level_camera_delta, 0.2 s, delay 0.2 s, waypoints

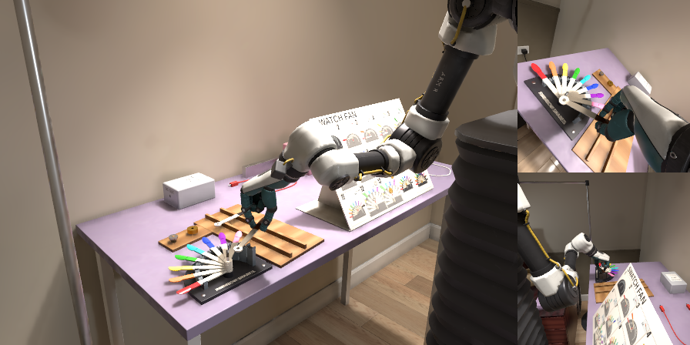R -7 417 820, -3 100 2, -87 -4 49, 3, tips 15 33 124, 16 58 125, 6 44 71, -10 41 63, -20 38 57. Base. Camera 508, 0 34 94, 100 1 0

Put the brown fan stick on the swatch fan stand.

R480503506500501500497t500502499i500499500m500500500r500500500l500500500 B500500499
